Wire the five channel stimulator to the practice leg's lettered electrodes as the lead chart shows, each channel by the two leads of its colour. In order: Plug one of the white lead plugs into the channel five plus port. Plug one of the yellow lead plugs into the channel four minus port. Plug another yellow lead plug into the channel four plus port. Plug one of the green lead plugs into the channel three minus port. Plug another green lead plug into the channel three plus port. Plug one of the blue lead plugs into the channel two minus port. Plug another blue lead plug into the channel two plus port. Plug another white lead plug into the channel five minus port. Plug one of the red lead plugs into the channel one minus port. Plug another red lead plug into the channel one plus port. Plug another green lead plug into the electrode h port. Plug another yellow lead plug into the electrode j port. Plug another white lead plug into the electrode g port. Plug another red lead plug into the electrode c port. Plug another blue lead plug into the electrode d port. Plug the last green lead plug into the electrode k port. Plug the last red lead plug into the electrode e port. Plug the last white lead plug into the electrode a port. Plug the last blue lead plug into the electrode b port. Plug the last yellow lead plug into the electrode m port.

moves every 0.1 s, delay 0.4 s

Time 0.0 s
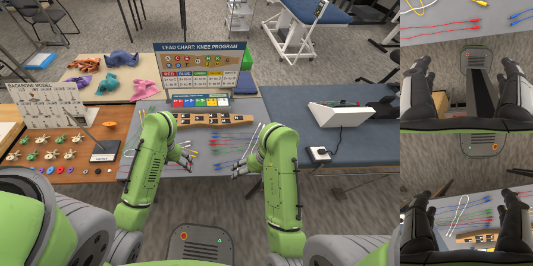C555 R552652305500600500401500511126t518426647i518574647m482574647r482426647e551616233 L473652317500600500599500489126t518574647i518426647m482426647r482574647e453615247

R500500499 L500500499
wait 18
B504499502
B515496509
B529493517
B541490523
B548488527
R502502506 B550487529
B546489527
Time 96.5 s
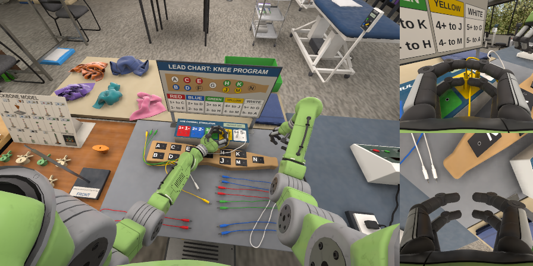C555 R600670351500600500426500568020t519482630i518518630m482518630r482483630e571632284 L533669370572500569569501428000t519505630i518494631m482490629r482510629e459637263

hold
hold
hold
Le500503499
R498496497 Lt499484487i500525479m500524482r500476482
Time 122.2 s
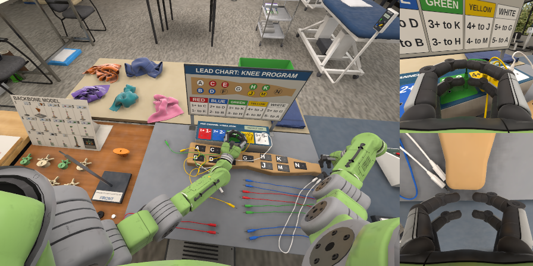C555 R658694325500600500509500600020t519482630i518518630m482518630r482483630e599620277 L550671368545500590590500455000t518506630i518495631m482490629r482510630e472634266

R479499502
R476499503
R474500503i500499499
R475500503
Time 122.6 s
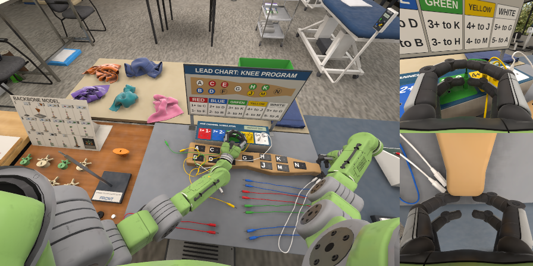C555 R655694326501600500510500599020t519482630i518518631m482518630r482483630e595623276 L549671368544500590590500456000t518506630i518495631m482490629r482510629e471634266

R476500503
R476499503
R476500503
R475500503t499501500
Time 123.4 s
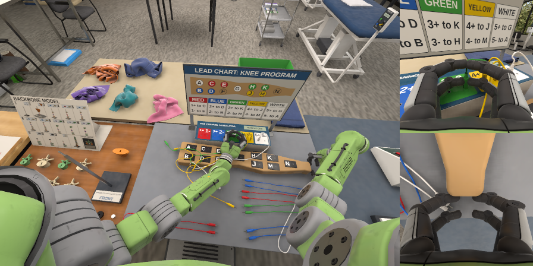C555 R643694328500600500511500599020t519482630i518518631m482518630r482483630e587628274 L549671368545500589589501455000t518506630i518495631m482490629r482510629e470634266

R482499502
R494497500t501500500
R503490499
R506479499t501499500
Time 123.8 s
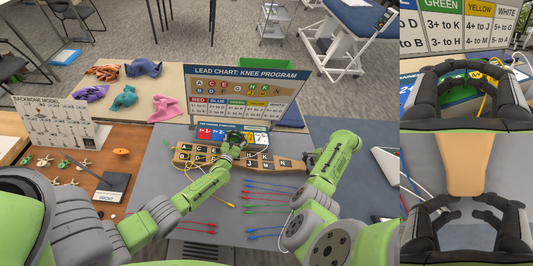C555 R637694329500600500511500599019t518483631i518518631m482518630r482483630e583630273 L549671368545500589589501455000t518506630i518495631m482490629r482510629e470634266

R506472499 Lm500526480
R507471498 Lr500473479
R505478498i500501500
R502488498
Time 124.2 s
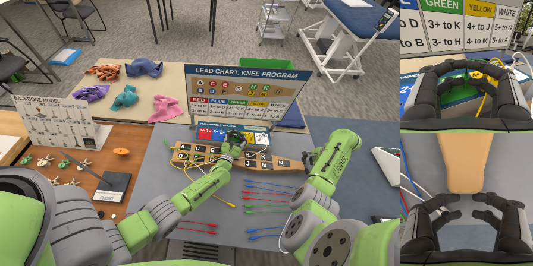C555 R638691329500600500510500600018t518483631i518517630m482518630r482483630e584630273 L550671367545500589589500455000t518506630i518495631m482490629r482510630e472634265

hold
hold
hold
hold
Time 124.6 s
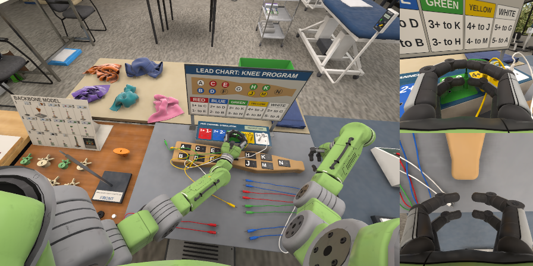C555 R641681329500600500509500600019t519482631i518517630m482518630r482483630e586627274 L550671368545500589589500455000t518506630i518495631m482490629r482510630e472634266

hold
R497498499
hold
R498498499
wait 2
R498490507500499500500
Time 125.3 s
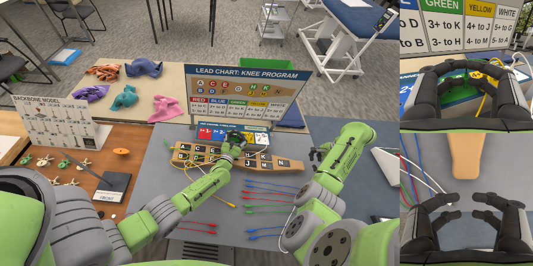C555 R640681329500600500509500600020t519482631i518518630m482518630r482483630e587627274 L550671368545500589589500455000t518506630i518495631m482490629r482510630e472634266

R494482515500496500500
R481478522500490500500
R466480525500484500500
R452484522500479500500
R442488516500477500500
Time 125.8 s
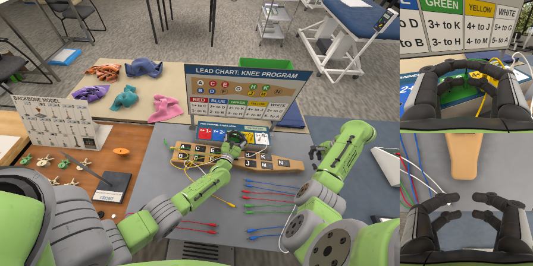C555 R640679332500600500508500600020t519482631i518518630m482518630r482483630e587626275 L550671368545500589589500455000t518506630i518495631m482490630r482510630e472634266

R437492506500476501500
R437495499500477501500e470515490
R442499492500481501500e473515486
R450501488500485501500
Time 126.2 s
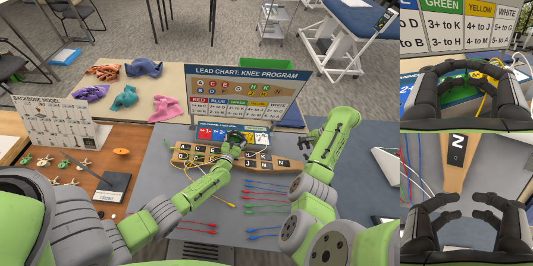C555 R625672341501600500483500599020t519482631i518518630m482518630r482483630e582624279 L550671368545500589589500455000t518506630i518495631m482490630r482510630e472634266

R463502486500490501500
R474503486499495501500
R486502491499498501500
hold
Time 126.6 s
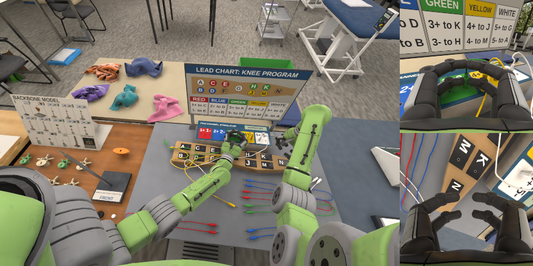C555 R600670340501600501454500589020t519482631i518518630m482518630r482483630e569630274 L551671368545500589589500455000t518506630i518495631m482490630r482510630e472634266

hold
R499499499
Li500526476r500474480
L499499499t501488490i500519483m500519486r500480486
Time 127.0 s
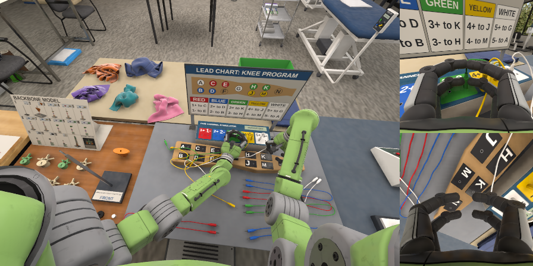C555 R591671337500600500448500585020t519482631i518518630m482518630r482483630e563632268 L551671368545500589589500455000t518506630i518495631m482490630r482510630e472634266

L499500499t500501498i500502494m500505496r500495496
Lt500511502i500489499m500494501r500506501
Lt500512501i500487500m500492501r500508501
Lt501512501i500488501m500491501r500508501
Re499496498 L499499499t501508500i500494501m500496501r500506501
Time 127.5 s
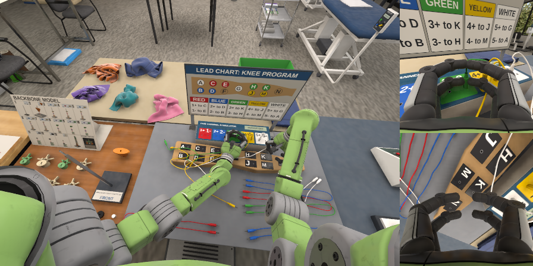C555 R591671336500600500448500585020t519482631i518518630m482518630r482483630e563632268 L551671368545500590590500455000t518506630i518495631m482490630r482510630e472634266

L498498496i500499500r500504500
L497497492r500503500
L494495486
L491492480t500501501r500501500
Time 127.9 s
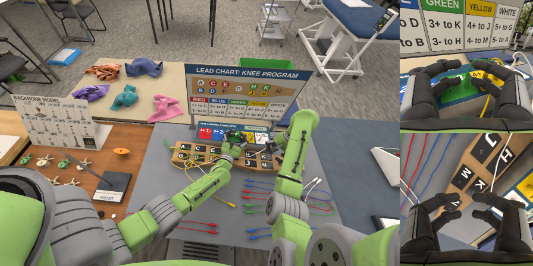C555 R591671337500600500448500585020t519482631i518518630m482518630r482483630e564632268 L551671368545500590590500455019t519518630i518483630m482482630r482517631e473634266

L488489473t499500500m500502499
L489485470t500495498i500506498m500506497r500494498
L498482479499504500500t500492496i500510495m500510495r500489495
L510479494497508501500t500491496i500512494m500512494r500487494
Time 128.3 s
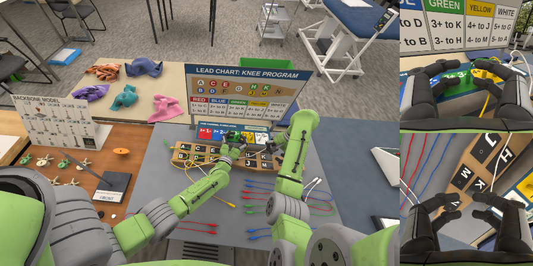C555 R591671336500600500448500585020t519482631i518518630m482518630r482483630e564631268 L548671364544501590590500456022t519521631i518482630m482482631r482521631e470634263

L514482501491515504500t500502501i500495502m500495502r500503502
L511490497485521508500t500505503r500509505
L505494491481523511500r500511506
L501495485480523513500m500496502r500510504
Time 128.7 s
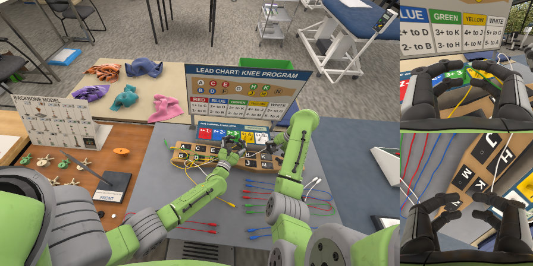C555 R591671337500600500448500585020t519482631i518518630m482518630r482483630e564631269 L547664356548502588588500452009t519514628i518489627m482489627r482512627e463632257

L497496481478522517500r500509503e499471505
Re500498500 L494500479478520520500r500509502e498494502
L488505480478517524500r500509501e506498513
L489502478480518525500e512492521
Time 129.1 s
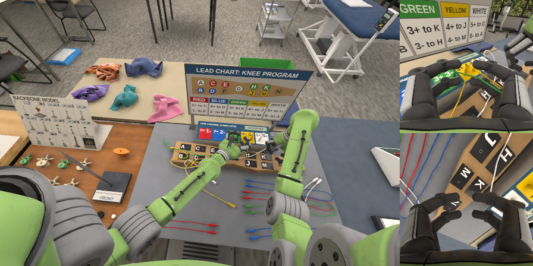C555 R591671336500600500448500585020t519482631i518518630m482518630r482483630e564631268 L551662354568526568571497430018t519518630i518483630m482483630r482514630e460621255

Re500500501 L487502476483519527500r500508500e516495525
Re500498501 L486501474486519528500e519496526
Re500497501 L485502473489519528500e521497524
L485503472492520529500r500504500
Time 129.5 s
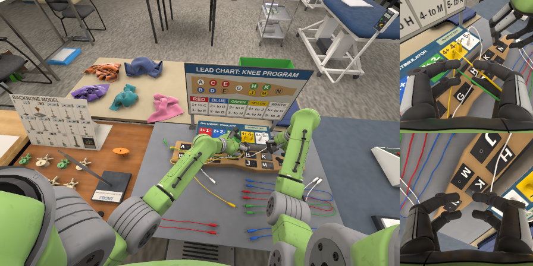C555 R591670336500600500448500585020t519482631i518518630m482518630r482483630e563630267 L549663346570562535551491414019t519518630i518483630m482482631r482517632e461613259

L483505472496521529500r500503500
L481506469500522529500r500502499
L477508465503520525500
L476507465504516520500r500499499
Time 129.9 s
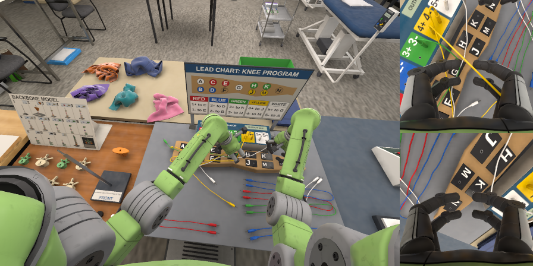C555 R591669336500600500448500585020t519482631i518518630m482518630r482483630e563629267 L543665336545589505530491405019t519518630i518483630m482482631r482521632e468611269

L478509470503510513500r500496500
L482508478501505507500
L489505488r500497500
L496502495
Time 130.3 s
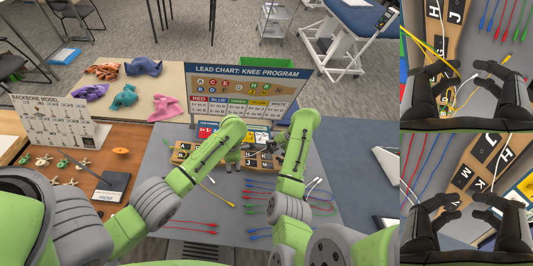C555 R591670336500600500448500585020t519482631i518518630m482518630r482483630e563629267 L534668323509600498504498400020t519518630i518482630m482482631r482522631e474606270

L499501498500500500500
hold
hold
hold
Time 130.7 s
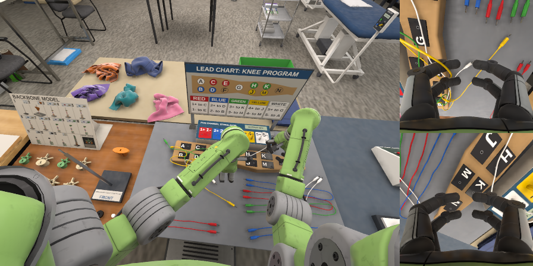C555 R591670337500600500448500585020t519482631i518518630m482518630r482483630e564629268 L528670316500600500497500400020t519518630i518482630m482482631r482518631e471608264

hold
Li500501500 B499498500
B494490500
L500499499 B487477500
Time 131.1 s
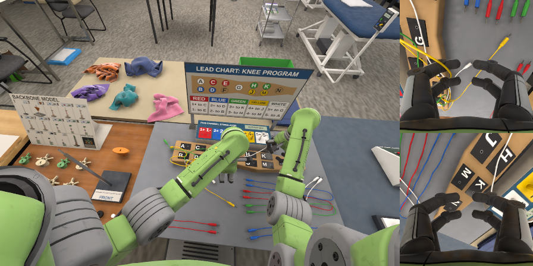C555 R591670337500600500448500585020t519482631i518518630m482518630r482483630e563629268 L528670315500600500497500400020t519518630i518482630m482482631r482518631e470608264

B479464501
B474455501
Li500501500 B470449500
B469446500
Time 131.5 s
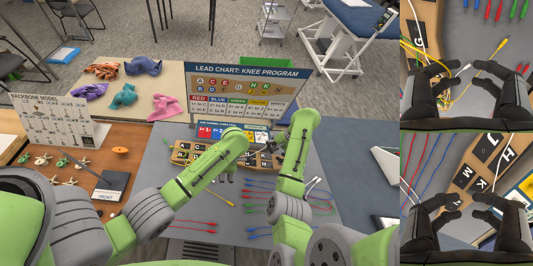C555 R592669336500600499448501585020t519482631i518518630m482518630r482483630e564628267 L529670315500600499497499400020t519518630i518482631m482482631r482518631e471608263

B470447500
B473453500
B477461500
B483471501
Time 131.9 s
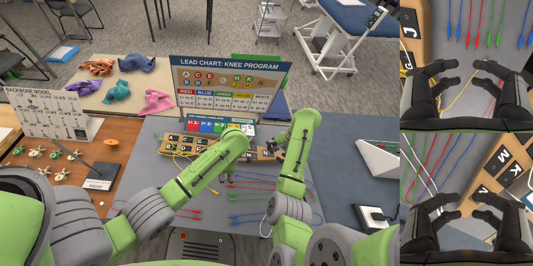C555 R591669336500600500448500585020t519482631i518518630m482518630r482483630e561629269 L528670315500600500497500400021t519518630i518481631m482482631r482518631e468608266

B490483501
hold
hold
hold
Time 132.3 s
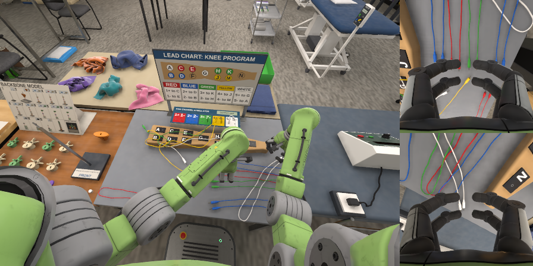C555 R590670337499600500448500585020t519482631i518518630m482518630r482483630e560629270 L527670316500600500497500400019t519518630i518483631m482482631r482518631e467608266

hold
hold
hold
hold
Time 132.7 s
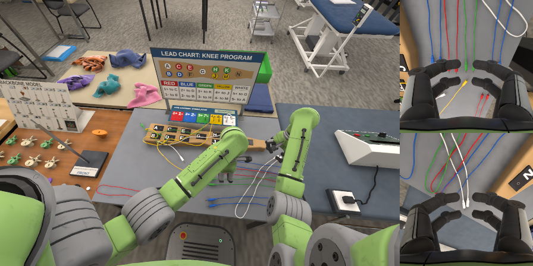C555 R591669337500600500448500585020t519482631i518518630m482518630r482483630e563629268 L527670316500600500497500400019t519518630i518483631m482482631r482518631e470608264

hold
hold
L498511500
Re500499501 L499522499e500517500
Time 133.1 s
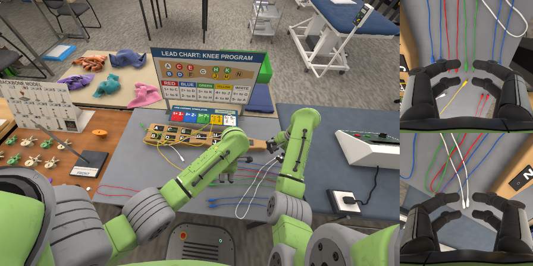C555 R591670337500600500448500585020t519482631i518518630m482518630r482483630e563629268 L528670316500600500497500400019t519518630i518483631m482482631r482518631e470608264

L499527498
L500526499
L500525499
L499526499
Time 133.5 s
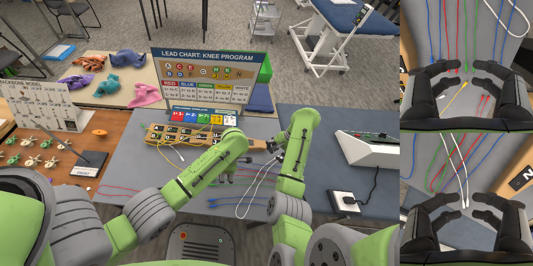C555 R591669337500600500448500585020t519482631i518518630m482518630r482483630e564628268 L528673316500600500497500400019t519518630i518483631m482482631r482518631e471609264

L499526499
L499525500
L499521499
L499517499
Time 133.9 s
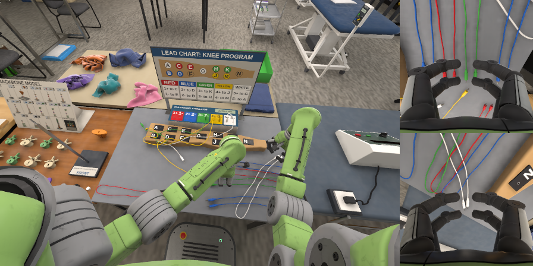C555 R591669337500600500448500585020t519482631i518518630m482518630r482483630e563628268 L528684315500600500497500400019t519518630i518483631m482482631r482518631e471614264

L499511499
L496507499
L490503499500499499500
L484501499
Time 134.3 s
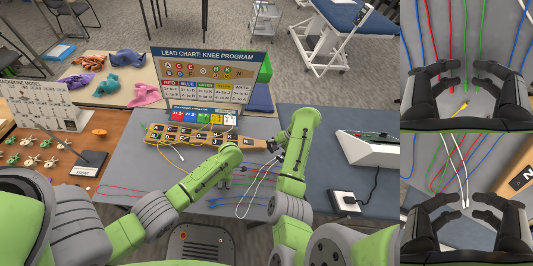C555 R591669337500600500448500585020t519482631i518518630m482518630r482483630e563628268 L528694315500600500497500400019t519518630i518483631m482482631r482518631e471618265

L481500500
L481500500
L490500500
L500501499r500499500
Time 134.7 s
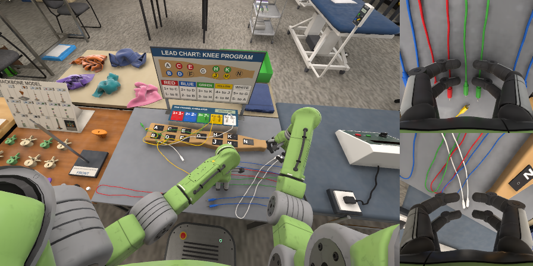C555 R591669337500600500448500585020t519482631i518518630m482518630r482483630e563628268 L525697315500600500498500400019t519518630i518483631m482482631r482518631e470620264

L504502499
L503502499i500499500
hold
hold
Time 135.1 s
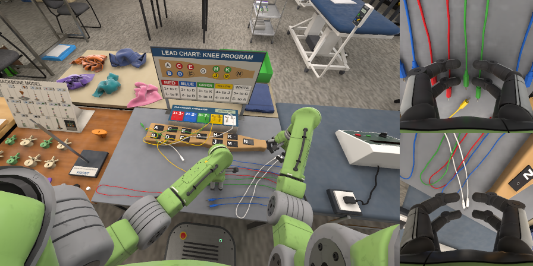C555 R591669337500600500448500585020t519482631i518518630m482518630r482483630e564628268 L520697316501600500498500400019t519518630i518483631m482482631r482518631e466620262

Lt500500501
hold
hold
Lt500495500i500505500m500505500r500495500
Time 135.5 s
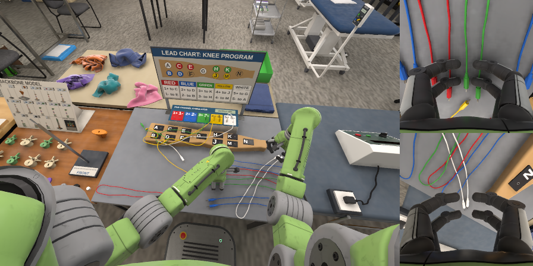C555 R591669337500600500448500585020t519482631i518518630m482518630r482483630e564628268 L521697316500600500498500400019t519518630i518483630m482483630r482517630e467620263

hold
L500502499i500505500
Lt500497500i500505500m500504500r500495500
Lt500497500i500505500m500504500
Lt500497500i500505500m500500501r500501500
Lt500496500i500505500m500499500r500501500
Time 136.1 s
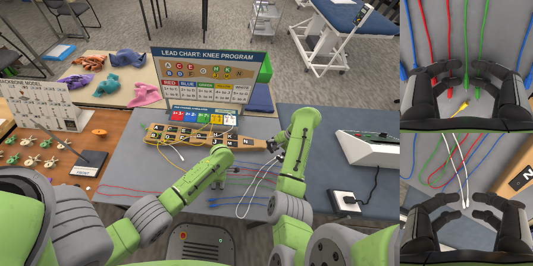C555 R591669337500600500448500585020t519482631i518518630m482518630r482483630e564628268 L521697316501600500498500400012t519514630i518486630m482486630r482514630e467620263

Lt500496500i500505500
Lt500496500i500505500
Lt500496500i500505500
Lt500501500i500505500
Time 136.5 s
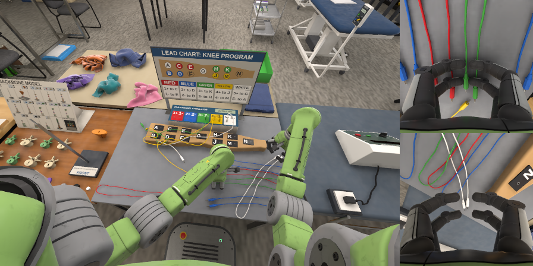C555 R591669337500600500448500585020t519482631i518518630m482518630r482483630e564628268 L522697316501600500498500400003t519511630i518491630m482488630r482512630e467620263

Lt500497498i500506497m500505498r500495498
Lt500489492i500517488m500516491r500484491
Lt500482486i500524478m500525482r500476482
Lt500480485i500527476m500526480r500475481
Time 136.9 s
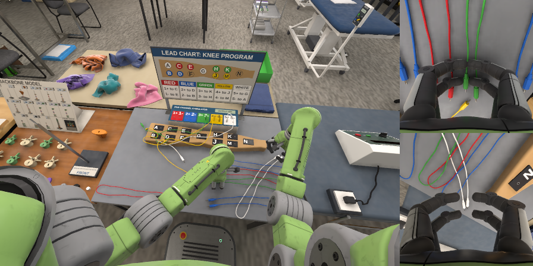C555 R591669337500600500448500585020t519482631i518518630m482518630r482483630e564628268 L522697316501600500498500400000t518508631i518494631m482487630r482513630e467620263

Lm500525481r500475481
hold
hold
hold
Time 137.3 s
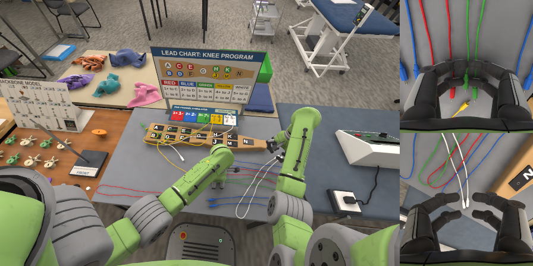C555 R591669337500600500448500585020t519482631i518518630m482518630r482483630e564628268 L522697316501600500498500400000t519508630i518496630m482490629r482510629e467620263

L499498499
L499493499
L499484499m500525481r500474481
L500476500t500481485
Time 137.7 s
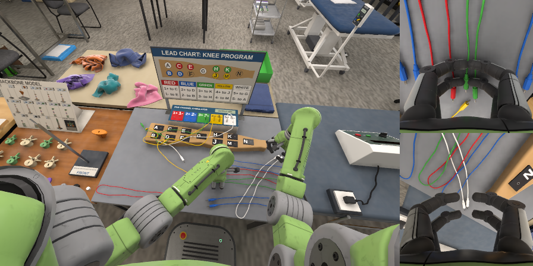C555 R591669337500600500448500585020t519482631i518518630m482518630r482483630e564628268 L522697316501600500498500400000t519507630i518496630m482490629r482510629e467620263

L499470504
L497466510501500500500
L493463522502498496500
L490463533504495490500
